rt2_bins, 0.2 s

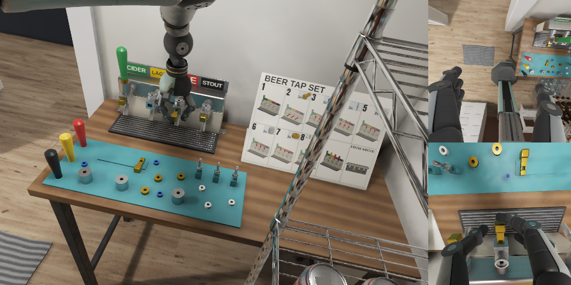R 592 -367 135, 1 2 -100, -5 100 2, 40, tips 0 -28 145, 23 3 143, 0 30 147, -23 34 146. L 537 144 543, 0 0 -100, 0 -100 0, 126, tips 0 76 145, 23 -74 147, 0 -74 147, -23 -74 147. Base. Camera -111 -552 671, 75 5 -66, 17 -98 12

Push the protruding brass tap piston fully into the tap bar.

0 136 128 129 128 128 128 174 128 128 128 128 128 128 128 128 128 128 128 128 128 128 128 128 128 128 0 128 128 128 128 128 128 128 128 128 128 128 128 128 128 128
